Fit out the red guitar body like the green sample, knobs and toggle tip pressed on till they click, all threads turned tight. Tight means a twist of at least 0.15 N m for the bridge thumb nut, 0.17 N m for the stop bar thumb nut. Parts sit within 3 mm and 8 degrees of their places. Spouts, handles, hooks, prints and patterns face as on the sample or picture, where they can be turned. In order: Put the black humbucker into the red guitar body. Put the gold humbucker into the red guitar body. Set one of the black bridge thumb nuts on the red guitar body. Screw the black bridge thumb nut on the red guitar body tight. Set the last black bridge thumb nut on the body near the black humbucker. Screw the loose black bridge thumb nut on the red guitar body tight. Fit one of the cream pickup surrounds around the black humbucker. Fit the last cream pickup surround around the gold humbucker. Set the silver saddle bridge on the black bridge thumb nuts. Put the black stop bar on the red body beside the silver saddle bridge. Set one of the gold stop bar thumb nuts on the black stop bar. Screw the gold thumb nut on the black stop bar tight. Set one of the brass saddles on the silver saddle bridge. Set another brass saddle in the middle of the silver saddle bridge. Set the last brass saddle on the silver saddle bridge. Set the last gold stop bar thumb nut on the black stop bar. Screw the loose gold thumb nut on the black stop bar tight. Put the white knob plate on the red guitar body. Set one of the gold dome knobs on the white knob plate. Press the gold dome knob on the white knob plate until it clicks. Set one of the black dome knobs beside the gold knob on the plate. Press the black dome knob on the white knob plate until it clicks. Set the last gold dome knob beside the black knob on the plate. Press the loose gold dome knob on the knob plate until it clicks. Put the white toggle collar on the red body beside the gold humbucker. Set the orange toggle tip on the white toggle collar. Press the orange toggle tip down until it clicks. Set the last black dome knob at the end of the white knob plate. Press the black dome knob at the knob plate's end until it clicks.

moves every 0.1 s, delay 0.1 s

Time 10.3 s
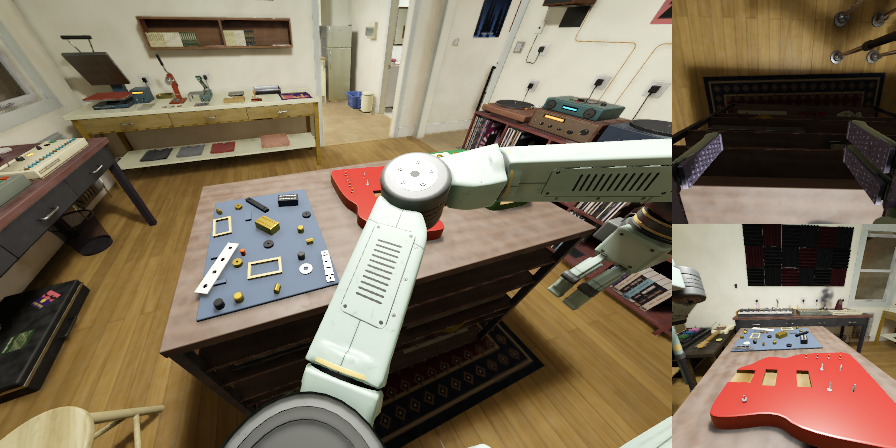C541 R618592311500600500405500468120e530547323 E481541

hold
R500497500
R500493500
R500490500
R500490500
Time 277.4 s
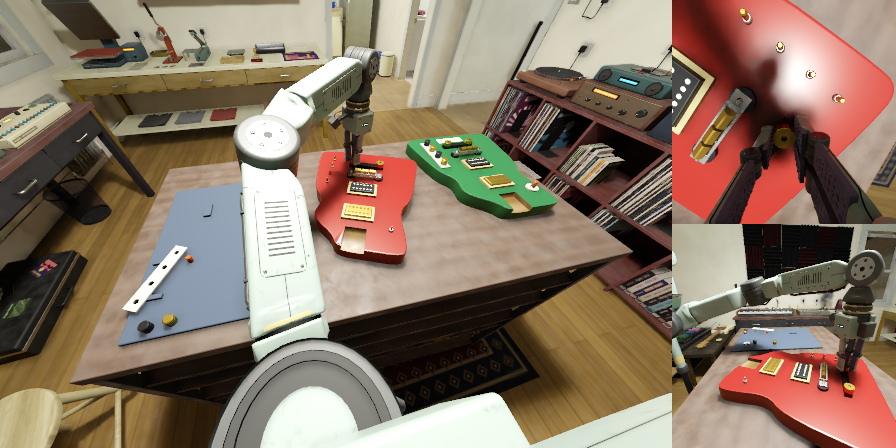C548 R516597411500600500453500588022e474549331 E486548

R501502501500522500500
R501502501500542500500
R501502500500553500500
R501502500500555500500
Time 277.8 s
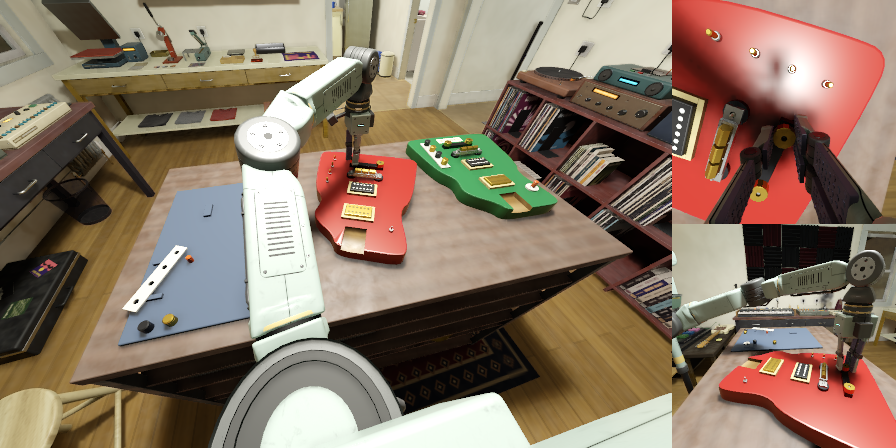C548 R516597411500600500490500600022e475549331 E486548

R501502500500555500500
R501502500500555500500
R501502500500557500500
R501502500500556500500
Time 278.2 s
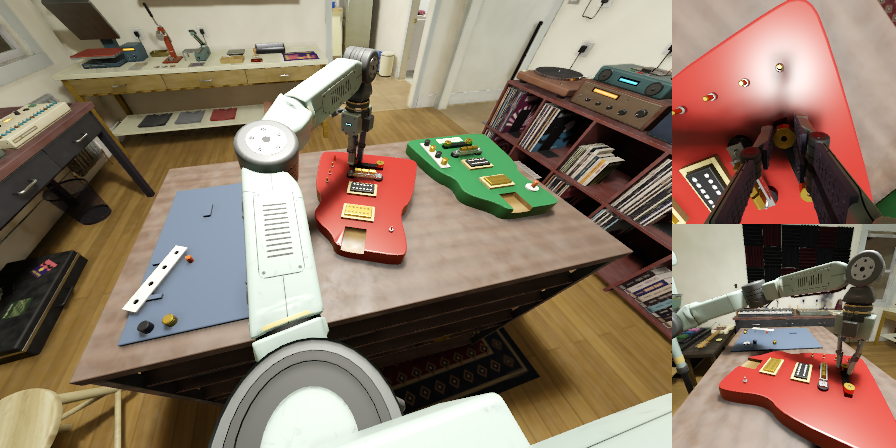C548 R516597411500600500563500578022e474551332 E486548

R501502499499556500500
R501502499499556500500
R501502499500557500500
R501502499500555500500
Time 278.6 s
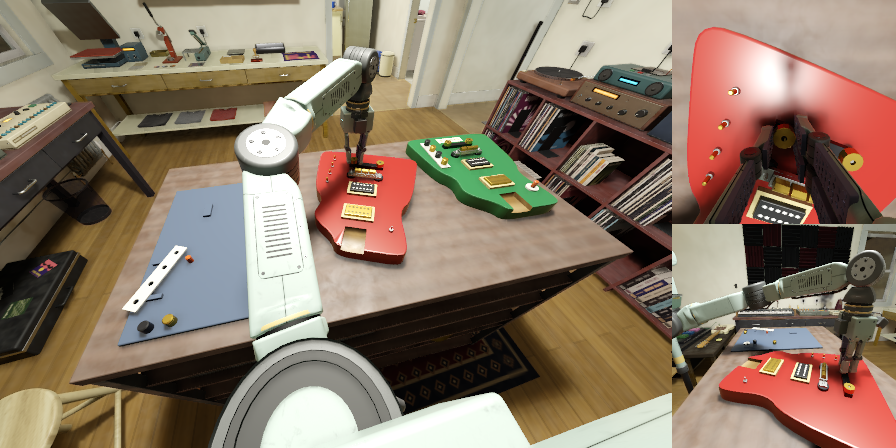C548 R516597411500600500600500509022e474552332 E486548

R500502499499555500500
R500502499499555500500
R500502499500556500500
R500502499500555500500
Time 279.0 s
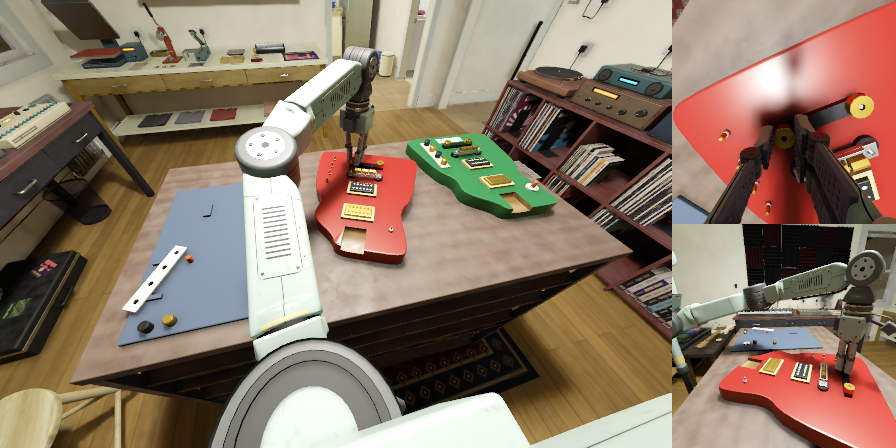C548 R516597411500600500577500436022e474554333 E486548

R500502499500555501500
R500502499500556501500
R500502499500556501500
R499502500500556500500
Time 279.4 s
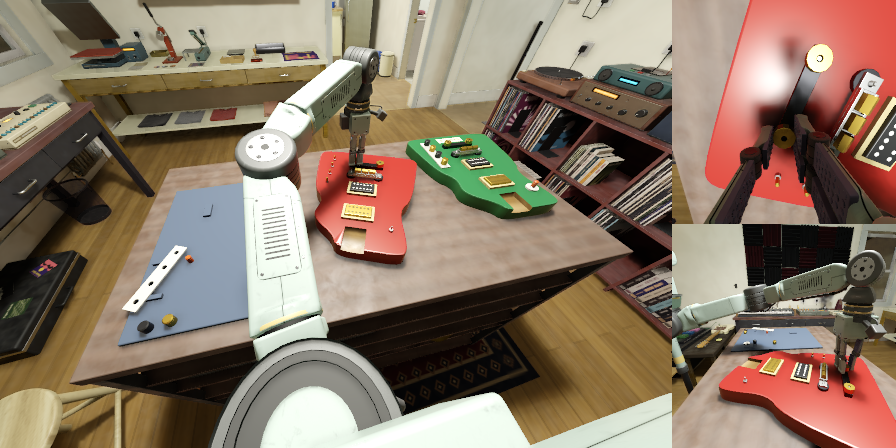C548 R516597411500600500509500400022e474555333 E486548

R499502500500555500500
R499502500500556500500
R499502500500555500500
R499501500500555501500
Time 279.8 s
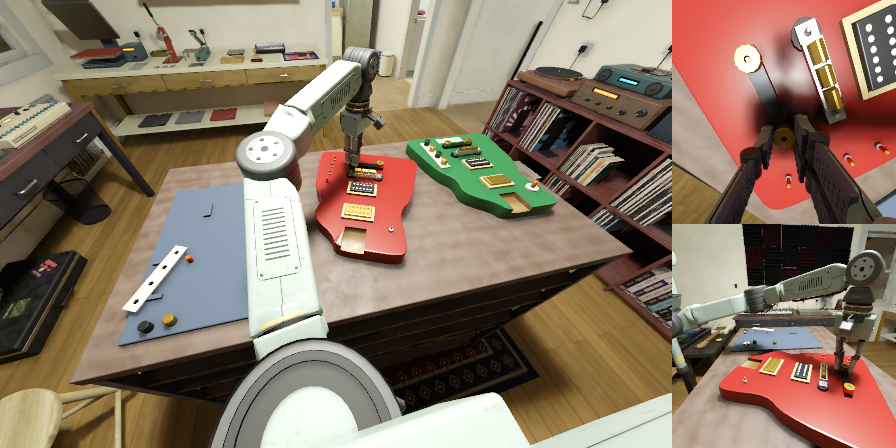C548 R516597411500600500436500423022e474556333 E486548

R500501500500556500500
R500501501500556500500
R500501501500554500500
R500501501500550500500
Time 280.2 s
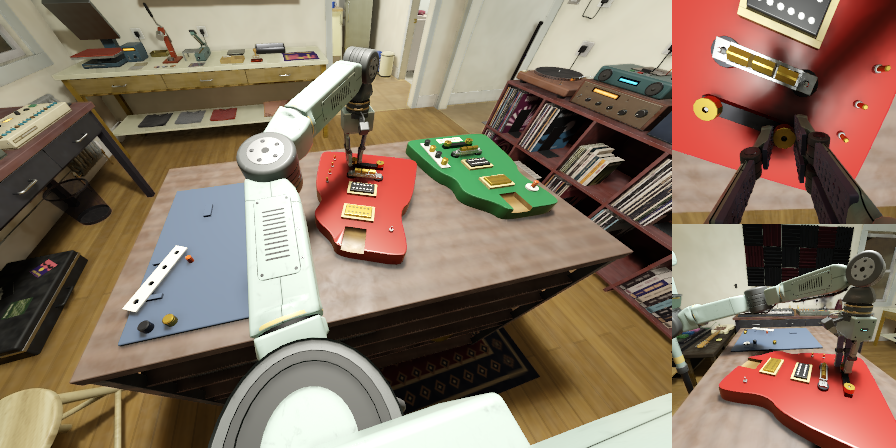C548 R516597411500600500400500491022e474556333 E486548

R500501501500534500500
hold
hold
hold
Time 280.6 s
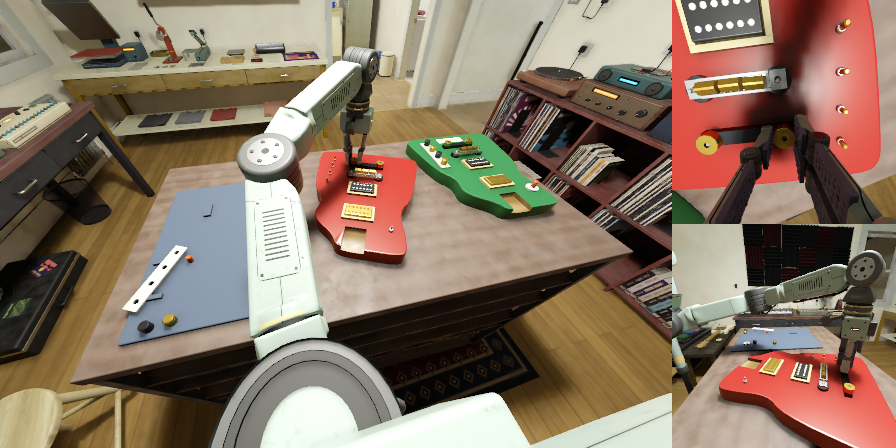C548 R516597411500600499405500530022e474557333 E486548

R500501501501500500510
R500501501501500500508
R500501501500500500500
hold
R501500499500488500500
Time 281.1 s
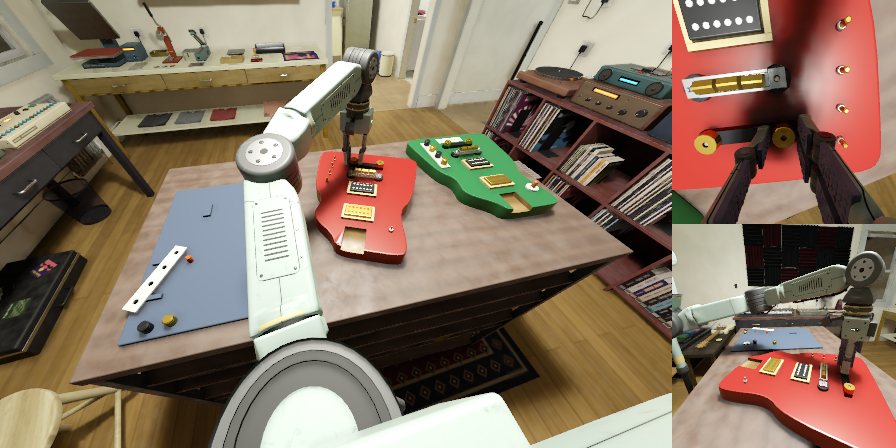C548 R516598411500600500405500531030e474557333 E486548

R500500500500466500500
R500500500500450500500
R500500500500446500500
R500500500500444500500
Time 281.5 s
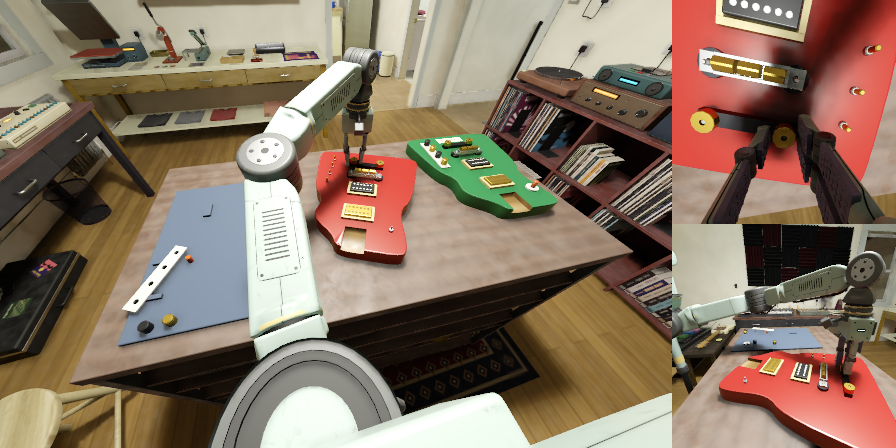C548 R516598411500600500400500490030e474556333 E486548

R500500500500443500500
R500500500500443500500
R500500500500444500500
R500499500500443500500
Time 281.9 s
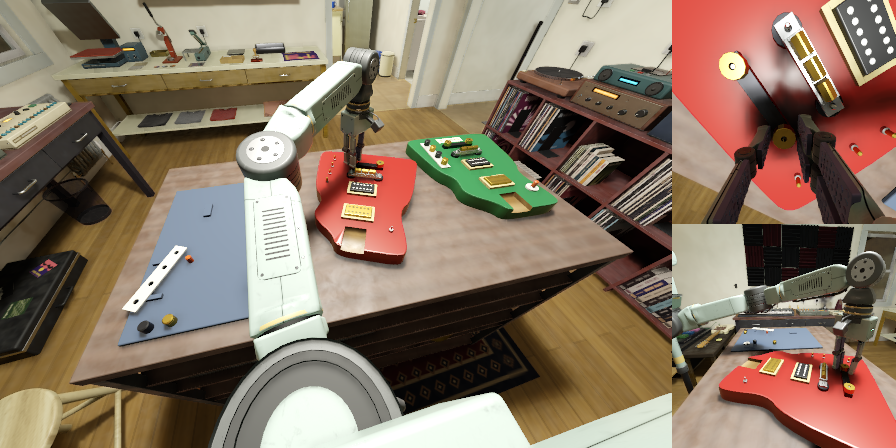C548 R516598411500600500437500422030e474555333 E486548

R500500500500444500500
R500500500500444500500
R500500500500445500500e499501499
R500500500500444500500
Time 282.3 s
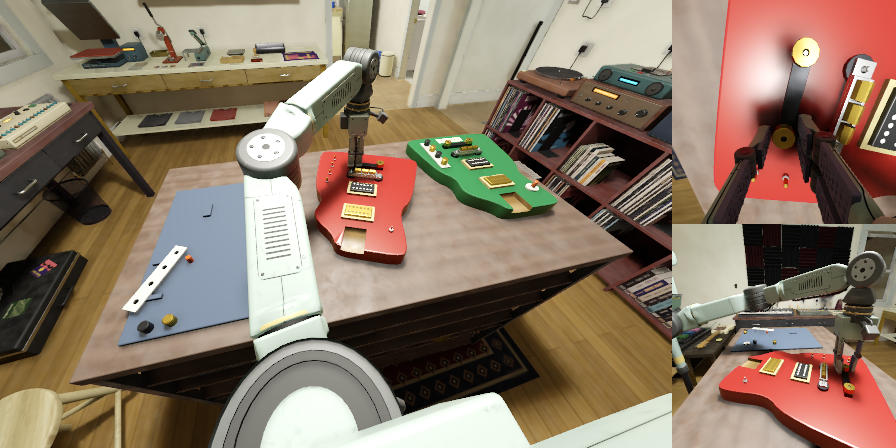C548 R516598411500600500514500401030e474554333 E486548

R500501500500444500500
R500500500500444500500
R500500500500444500500
R499500500500445500500
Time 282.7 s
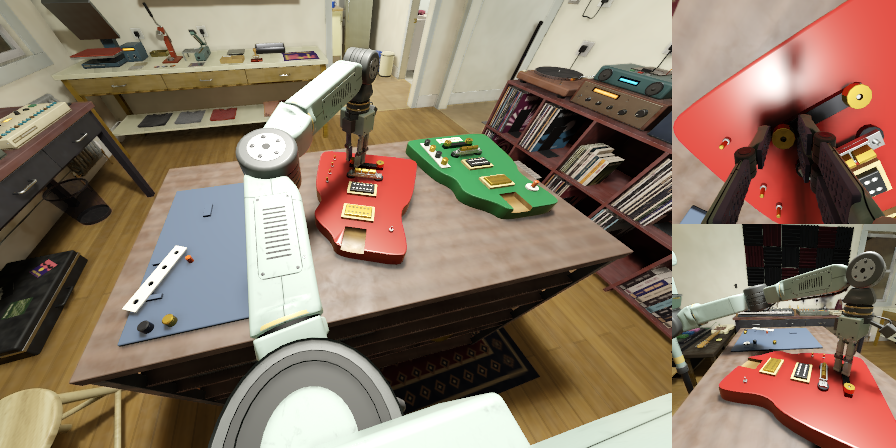C548 R516598411500600500581500441030e474554333 E486548

R500500500500444500500
R500499500500443500500
R500499500500444500500
R500500500500444500500
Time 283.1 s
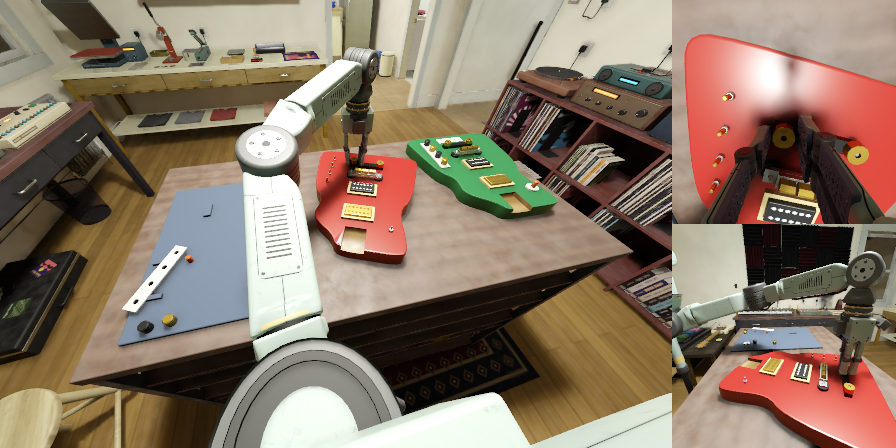C548 R516598411500600500598500517030e474553332 E486548

R500501500500443500500
R500500500500443500500
R500500500500443500500
R500500500500443500500
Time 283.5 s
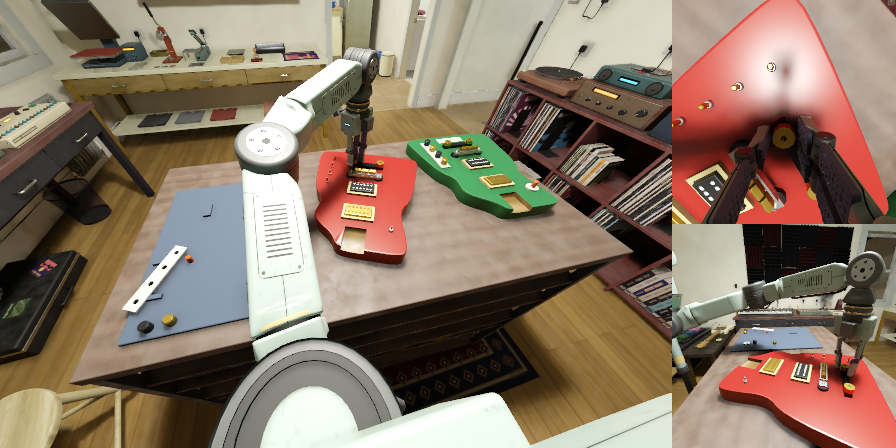C548 R516598411500600500556500583030e474551332 E486548

R500500500500445500500
R500500500500456500500
R500500500500477500500
hold
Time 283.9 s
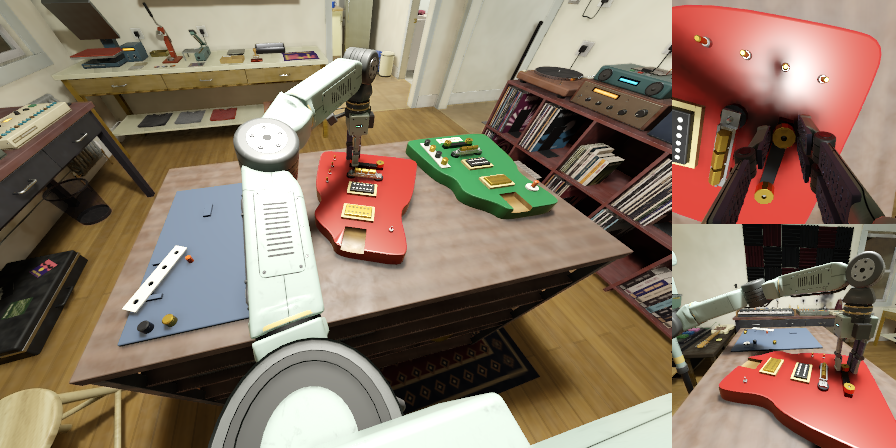C548 R516598411500600500484500599030e474550331 E486548

hold
R500500500500500500470
hold
hold
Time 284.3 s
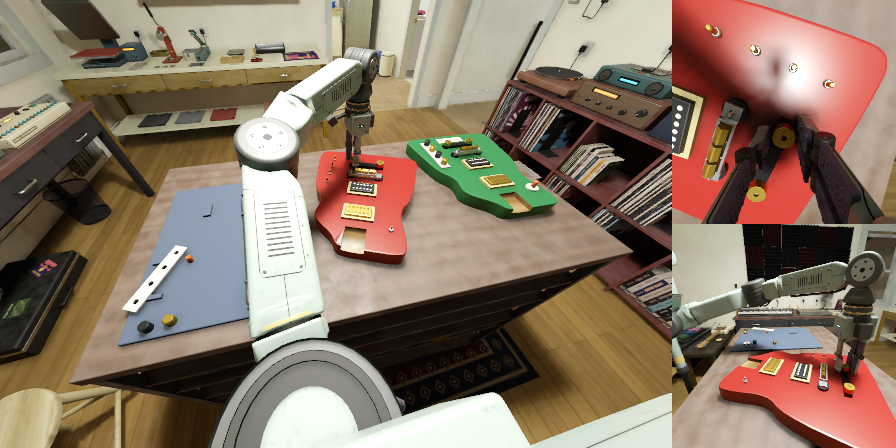C548 R516598411500600500478500598028e474550331 E486548

hold
hold
hold
R500500500500512500500
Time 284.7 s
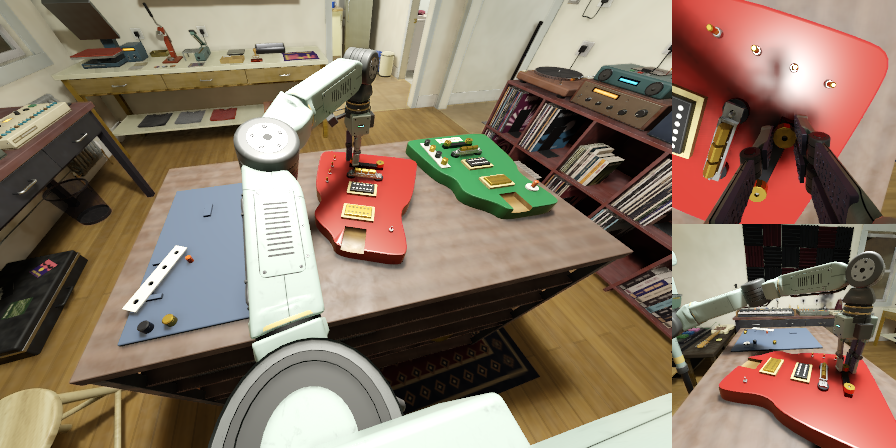C548 R516598411500600500479500598022e474550331 E486548

R500500500500534500500
R500500500500551500500
R500500501500556500500
R500500501500556500500
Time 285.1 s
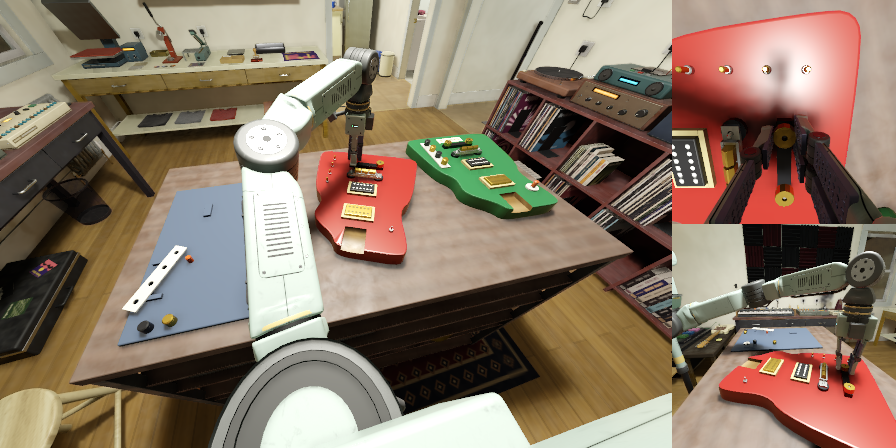C548 R516598410500600500529500596022e474550332 E486548

R500500501500557500500
R500500501500557500500
R500500500500556500500
R501500500500556500500
